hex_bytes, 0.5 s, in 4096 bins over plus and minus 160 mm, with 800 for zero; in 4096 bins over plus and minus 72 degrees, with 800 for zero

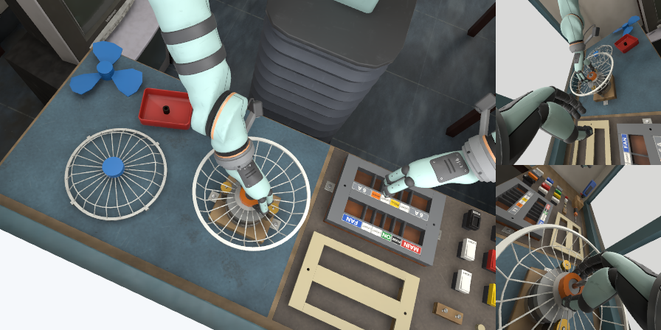R 76 622 186, 1 100 0, 59 0 -80, 34, tips 11 14 105, 21 61 105, 6 61 105. L 308 505 174, 0 100 0, 96 0 26, 22, tips 12 -22 105, 20 -57 106, 5 -57 105. Base. Camera 756, 10 93 37, 99 -11 0

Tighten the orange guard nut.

7F38067FD7F47F8E83C2480780E7EB8058158027FE80C7FC7FE805800800800800B99800800800800800800800800800800800800
